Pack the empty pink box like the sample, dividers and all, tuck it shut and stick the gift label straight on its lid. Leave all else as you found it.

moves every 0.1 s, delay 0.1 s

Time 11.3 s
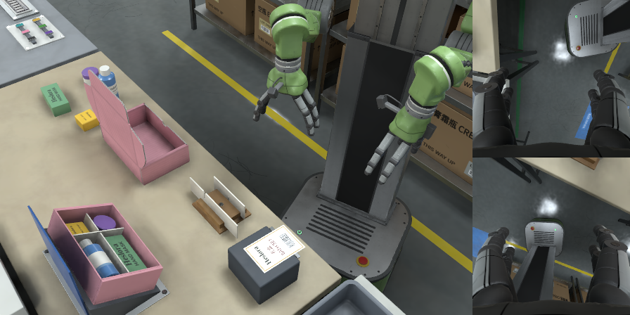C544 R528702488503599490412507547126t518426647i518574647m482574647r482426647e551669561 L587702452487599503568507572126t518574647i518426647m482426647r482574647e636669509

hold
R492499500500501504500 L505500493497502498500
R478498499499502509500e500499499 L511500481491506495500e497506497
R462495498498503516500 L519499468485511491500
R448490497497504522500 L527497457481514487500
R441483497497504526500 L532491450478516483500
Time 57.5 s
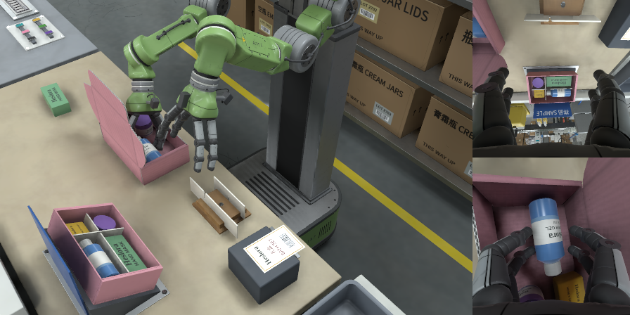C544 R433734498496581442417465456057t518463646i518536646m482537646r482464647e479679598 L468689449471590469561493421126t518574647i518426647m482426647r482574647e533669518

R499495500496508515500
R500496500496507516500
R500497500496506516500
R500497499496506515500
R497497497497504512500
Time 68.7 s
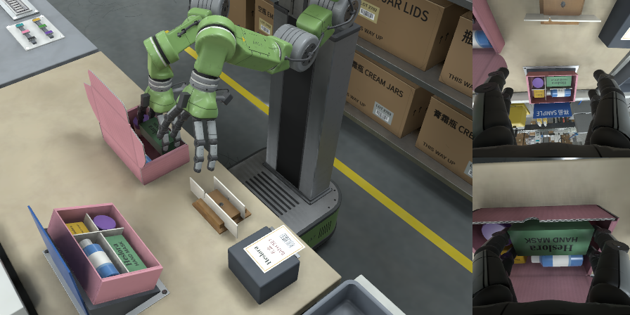C544 R442731506486599490561500420116t518434647i518566647m482566647r482434647e479676584 L468689449471590469561493421126t518574647i518426647m482426647r482574647e533669518

R501514501t500506502i500490502m500491502r500511502
R500507501500500500500t500502501i500497501m500497501r500504501
Rt500499500i500501500m500501500r500499500
R500499501t500499500i500501500m500501500r500499500
Rt500498500i500501500m500501500r500498500
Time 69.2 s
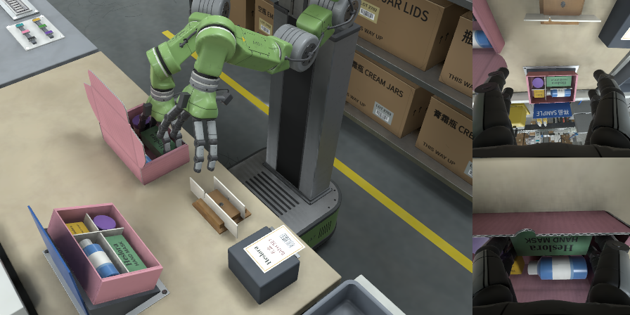C544 R442736506486598490561500421120t518432647i518568647m482568647r482433647e479678585 L468689449471590469561493421126t518574647i518426647m482426647r482574647e533669518

Rt500498500i500502500m500501500r500498500
hold
Ri500500501m500501501
Rt500499500m500500501
Ri500500499m500501500r500499500
Ri500501499
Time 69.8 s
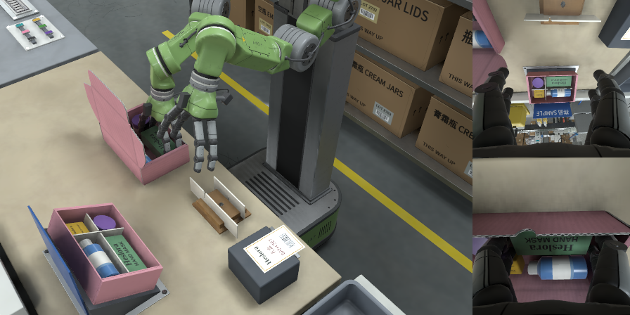C544 R442736506486598489561500421124t518429647i518569648m482570648r482430647e479678585 L468689449471590469561493421126t518574647i518426647m482426647r482574647e533669518

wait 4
Ri500501500
hold
hold
R500496502497499496500
R499492503493499492500
R499490504490498489500
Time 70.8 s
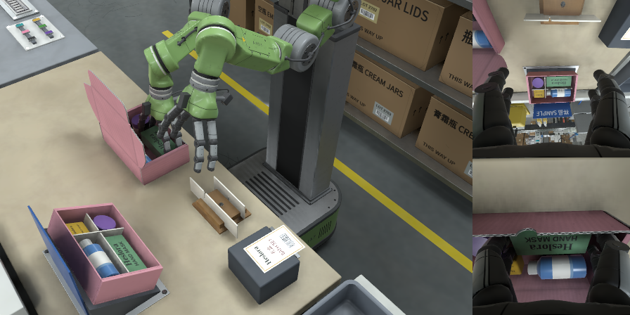C544 R442735506492598485562493422126t518429647i518571647m482570647r482429647e478678587 L468689448471590469561493421126t518574647i518426647m482426647r482574647e533669518

R500489504489497487500m500501499
R500488503489498486500
R499489502489498487500
R500492500491498489500
R502494498493499492500
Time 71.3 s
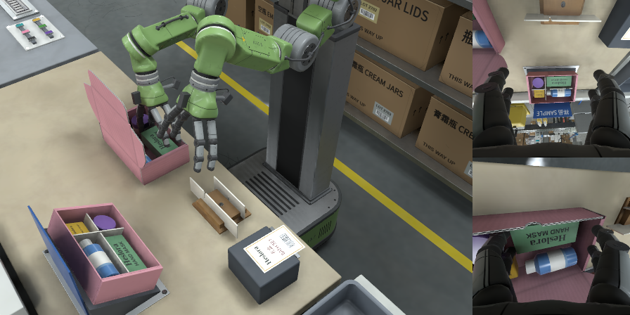C544 R442730507513594467560466428126t518429647i518571647m482571646r482429647e476678592 L468689449471590469561493421126t518574647i518426647m482426647r482574647e533669518

hold
hold
hold
R502499499
R503499498
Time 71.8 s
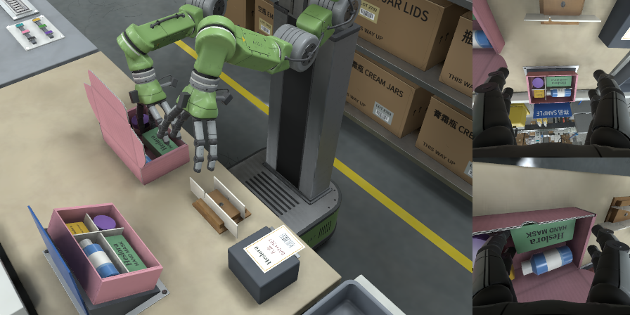C544 R443729506518591463559460430126t518429647i518571647m482571646r482429647e475678592 L468689449471590469561493421126t518574647i518426647m482426647r482574647e533669518

R503500498
hold
hold
R500499501
R500497501t501501499
R500488501
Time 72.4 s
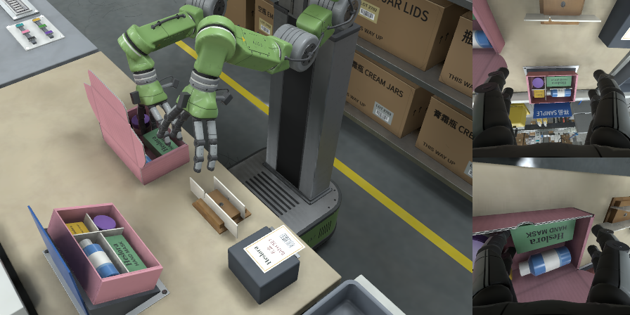C544 R444728505518591463559460430126t518429647i518571647m482571646r482429647e475678592 L468689449471590469561493421126t518574647i518426647m482426647r482574647e533669518

R500478502
R500473502
R498475504
R489482511501500503500
R478488519503501506500
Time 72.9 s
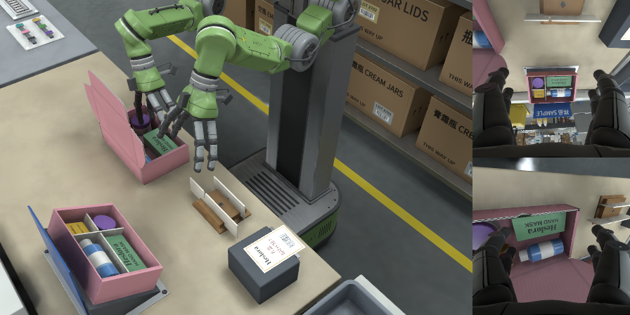C544 R442717507516592463559461429126t519430646i518571647m482571646r482429647e475674592 L468689449471590469561493421126t518574647i518426647m482426647r482574647e533669518

R470491527504502508500
R466490531504503509500
R464490533505503509500
R463490533505502509500
R464490533504502510500
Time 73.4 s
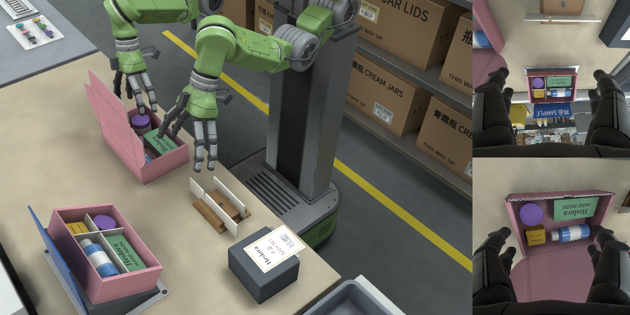C544 R425712521502595470561475425126t519430646i518571647m482571646r482429647e474673595 L468689449471590469561493421126t518574647i518426647m482426647r482574647e533669518

R464491533504502511500
R463490532503501511500
R463490532503501511500
R463491533502501511500
R463492532502500511500
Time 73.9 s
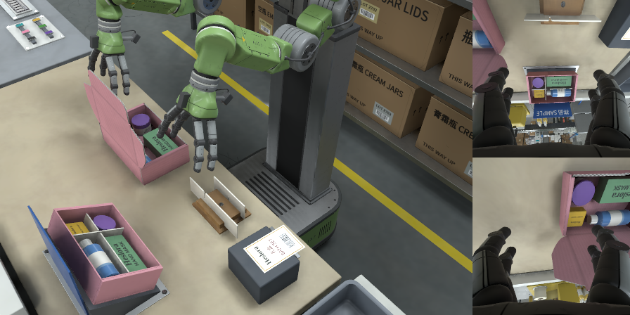C544 R402707540481595475563492422126t519430646i518571647m482571646r482429647e471674600 L468689449471590469561493421126t518574647i518426647m482426647r482574647e533669518

R464491531502501511500
R466491529502501511500
R472493524503501510500
R480495518502501508500
R491497509
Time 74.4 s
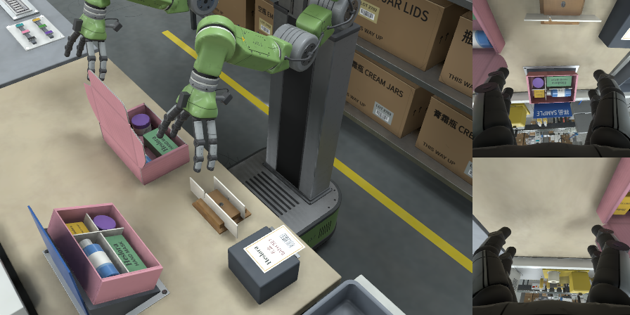C544 R385703554464591479562506422126t519430646i518571647m482571646r482429647e469676603 L468689449471590469561493421126t518574647i518426647m482426647r482574647e533669518

R498498503
R501500500501500501500
hold
R501499500500500500500
R501499501
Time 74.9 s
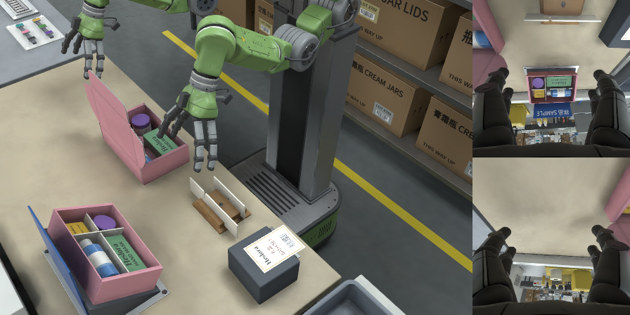C544 R384703555463591480562508422126t519430646i518571647m482571646r482429647e469676603 L468689449471590469561493421126t518574647i518426647m482426647r482574647e533669518

hold
hold
hold
B496501500
B483501499
B467502498
